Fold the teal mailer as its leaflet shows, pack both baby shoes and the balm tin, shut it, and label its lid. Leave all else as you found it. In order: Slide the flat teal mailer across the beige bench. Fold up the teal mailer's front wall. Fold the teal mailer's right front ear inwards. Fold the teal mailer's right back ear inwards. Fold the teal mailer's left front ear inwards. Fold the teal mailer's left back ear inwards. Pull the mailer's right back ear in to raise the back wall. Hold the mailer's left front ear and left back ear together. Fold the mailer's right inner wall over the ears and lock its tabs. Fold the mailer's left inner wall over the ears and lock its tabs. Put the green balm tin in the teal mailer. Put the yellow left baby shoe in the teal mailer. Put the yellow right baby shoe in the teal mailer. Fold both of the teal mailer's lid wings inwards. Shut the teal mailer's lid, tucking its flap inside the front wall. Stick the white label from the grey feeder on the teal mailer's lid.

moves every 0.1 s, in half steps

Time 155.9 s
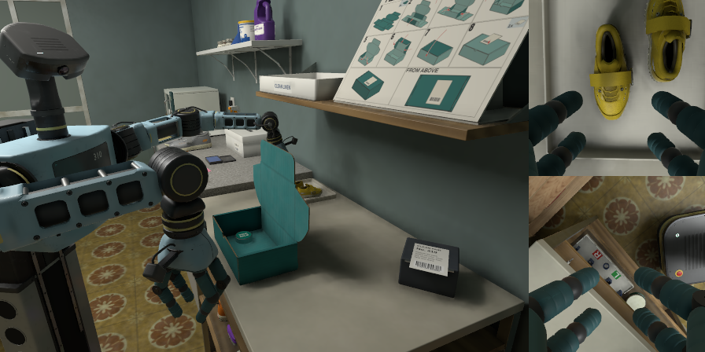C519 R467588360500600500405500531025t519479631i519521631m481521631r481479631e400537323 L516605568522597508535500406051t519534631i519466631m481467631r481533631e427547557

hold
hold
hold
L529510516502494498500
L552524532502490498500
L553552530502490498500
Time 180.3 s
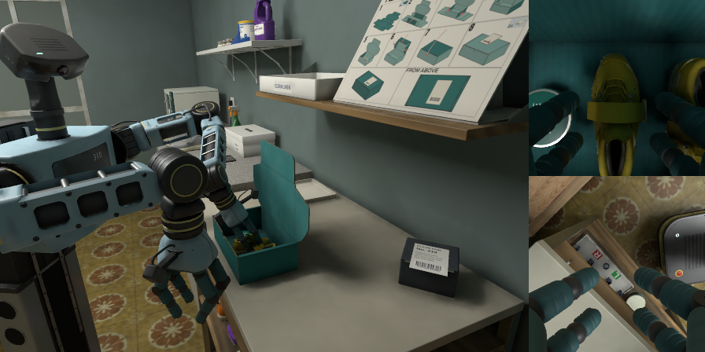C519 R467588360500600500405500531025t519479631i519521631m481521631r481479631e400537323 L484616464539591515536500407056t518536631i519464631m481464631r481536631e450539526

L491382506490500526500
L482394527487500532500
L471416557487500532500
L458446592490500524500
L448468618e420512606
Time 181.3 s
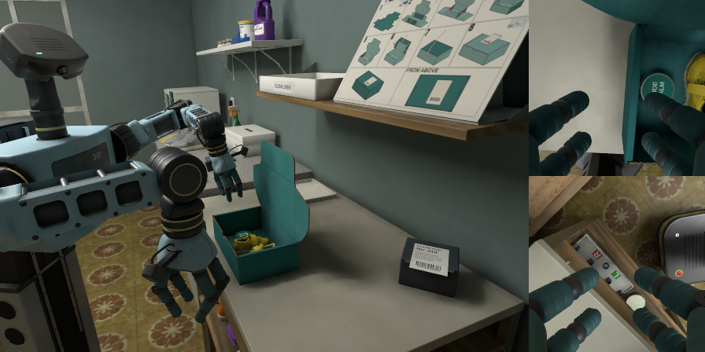C519 R467588360500600500405500531025t519479631i519521631m481521631r481479631e400537323 L469593496519598507546497411037t518526631i519473631m481473631r481527631e422541559

L471482586486418504500t500496499i500507498m500507498r500493498
L475480583486412504500t500496500i500505500m500505500r500495500
L477478583486410504500t500497499i500504499m500505499r500495499
L477478581486410504500t500495499i500508498m500508498r500492498
L477478581486410504500t500499500i500501500m500501500r500499500
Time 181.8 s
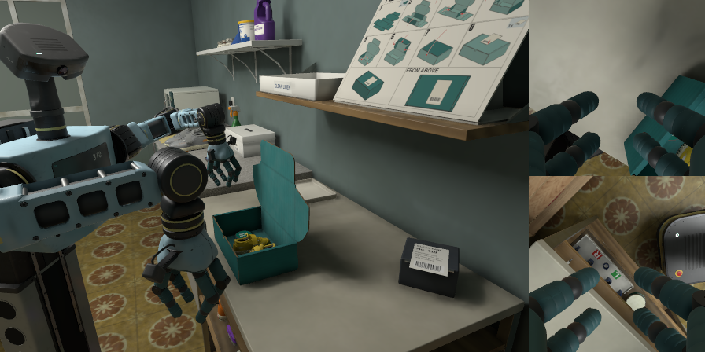C519 R467588360500600500405500531025t519479631i519521631m481521631r481479631e400538323 L464589513513599506588492453026t518522630i519480630m481480630r481520630e407549566

L477478581486412504500t500497500i500505499m500505499r500495499
L478480576486418504500t500501501i500499501m500499501r500501501
L483486555490440504500t500497499i500505499m500505499r500495499
Lt500501501i500497502m500497502r500504502
Li500497501r500504501
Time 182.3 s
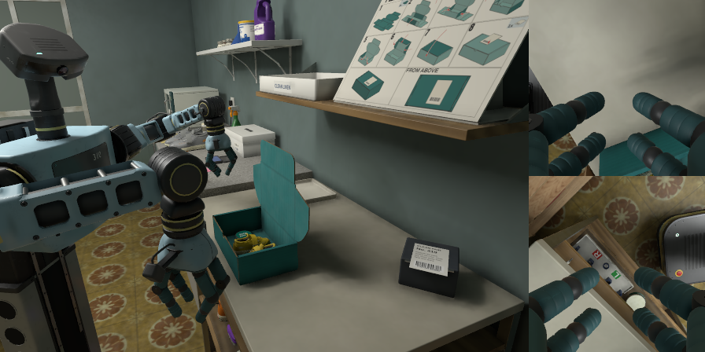C519 R467588360500600500405500531025t519479631i519521631m481521631r481479631e400538323 L461586526508600502600492501020t518519630i519483630m481483630r481517630e398554568

L498498500502496500500m500496501
hold
hold
hold
B500498503
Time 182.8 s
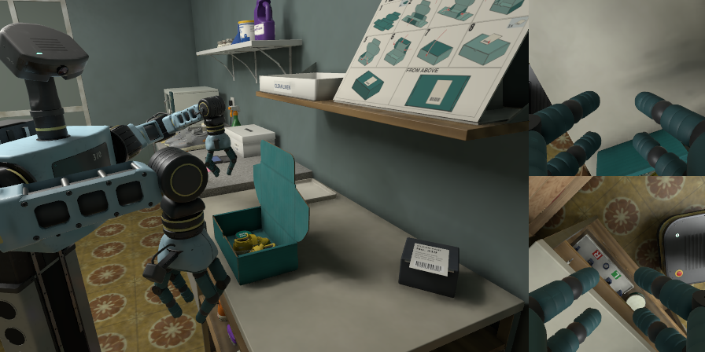C519 R467588360500600500405500531025t519479631i519521631m481521631r481479631e400537323 L461586526508600503600492503025t518521631i519479631m481479631r481521631e398554568

L498500500 B500494514
B501489529
B502483544
B503477556
B503473566
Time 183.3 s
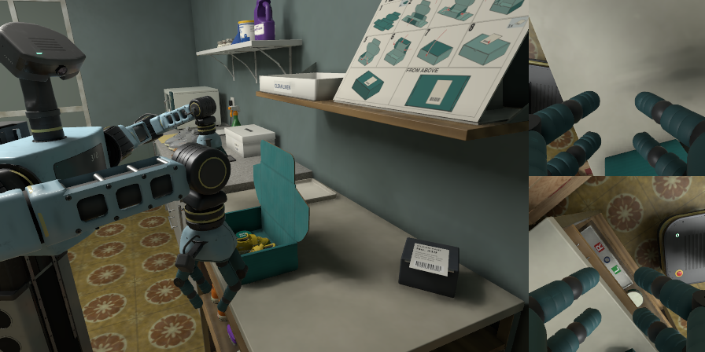C519 R476588367500600500402500520025t519479631i519521631m481521631r481479631e414538322 L450586531508600504599492514025t518521631i519479631m481479631r481521631e383554565

B503470573
B504469577
B504469577
B504471573
B503473566
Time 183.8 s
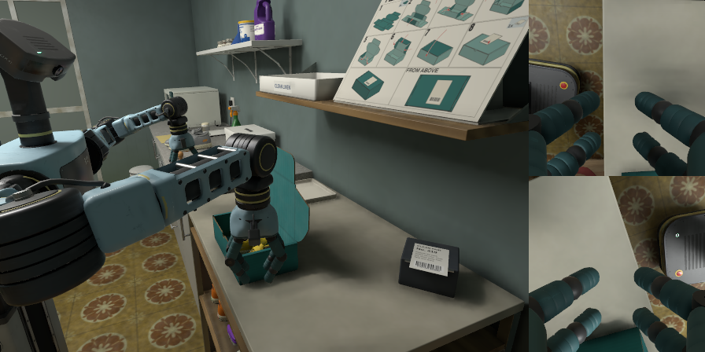C519 R493588384500600500400500493025t519479631i519521631m481521631r481479631e445537324 L425586535506600506591492539025t518521631i519479631m481479631r481521631e351554551

B503477557
B502482545
B501488530
B500494514
hold
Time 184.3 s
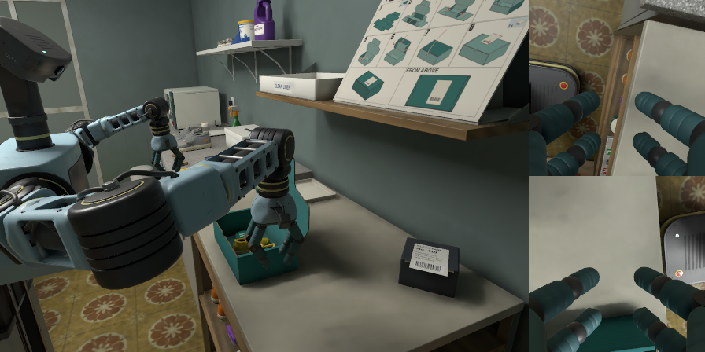C519 R501588394500600500402500479025t519479631i519521631m481521631r481479631e461537329 L412586535505600507585492552025t518521631i519479631m481479631r481521631e336554540

hold
hold
hold
hold
R528488512506494487500 L535494492501502496500
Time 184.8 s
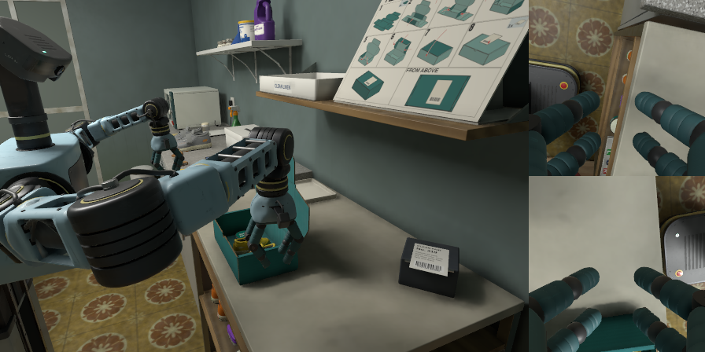C519 R500588394500600500402500479025t519479631i519521631m481521631r481479631e461537329 L412586535505600507585492552025t518521631i519479631m481479631r481521631e336554540

R557474529510488474500 L573492488503506491500
R591462546516480461500 L611488482504510487500
R605458558519478456500 L633486481503512483500
R598464577518480459500 L642484477503512481500
R577472599513484468500 L646482476503512479500
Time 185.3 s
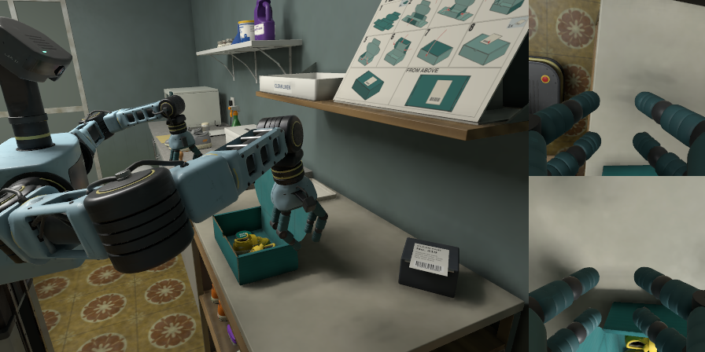C519 R517582404521597511408524469025t519479631i519521631m481521631r481479631e464536334 L433584532513599508587484547025t518521631i519479631m481479631r481521631e352546544

R539486617509490478500e532482586 L646484476503512479500e611450498
R506494627 L646484476505512479500
R480500617 L646484478505512479500
R471502594 L646484474505512479500
R477502558 L644486461503510483500
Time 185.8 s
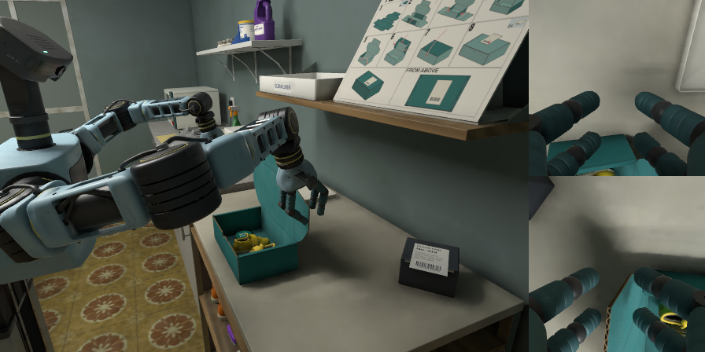C519 R521580428530594515412533466025t519479631i519521631m481521631r481479631e469533351 L463581528526596509588473539025t518521631i519479631m481479631r481521631e375537542

R486502527 L637490444504508485500
L618496416
L595502398501502494500
L568502396e581484448
Rt500505500i500495500m500495500r500505500 L544502410t500495500i500504500m500505500r500495500
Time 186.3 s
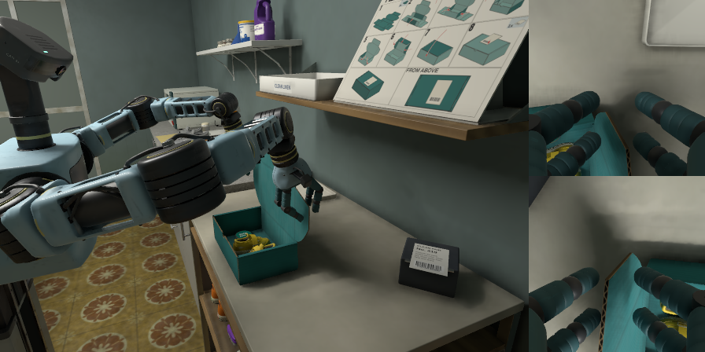C519 R519581431530594515412533466025t519479631i519521631m481521631r481479631e470533353 L487580513531595509588468536025t518521631i519479631m481479631r481521631e397534532

L525500439
Rt500505500i500495500m500495500r500505500 L509500468t500494500i500504500
Rt500505500i500495500m500495500r500505500 Lt500495500i500504500m500505500r500495500
Rt500505500i500495500m500495500r500505500 Lt500495500i500504500m500505500
Rt500505500i500495500m500495500r500505500 Lt500494500i500504500r500495500
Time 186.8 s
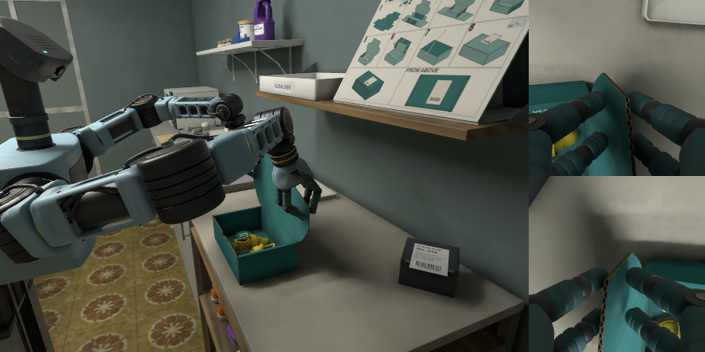C519 R519581431530594515412533466010t519487631i519514631m481514631r481486631e470533353 L490581505532594509587467536012t518513631i519485631m481486631r481515631e401532528

Rt500505500i500495500m500495500r500505500 Lt500494500i500504500m500505500r500495500
Rt500505500i500495500m500495500r500505500 Lt500494500i500504500m500505500r500495500
Rt500505500i500495500m500495500r500505500 Lt500495499i500504500m500505500r500495500
Rt500501500i500499500m500499500r500505500 Lt500499499i500504500m500499500r500495500
Rt500505498i500493497m500493497r500506498 Li500499500m500499500r500495500
